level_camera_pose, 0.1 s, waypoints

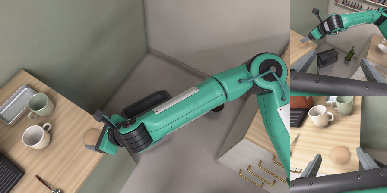R -217 678 211, -74 63 23, 30 0 95, 86. L -72 525 -73, 17 37 91, 99 -4 -17, 110. Camera 1641, -6 89 45, 100 7 0
R446670303426563523530500595086 L482631232517537591599496483110

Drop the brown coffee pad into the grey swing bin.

R440681305
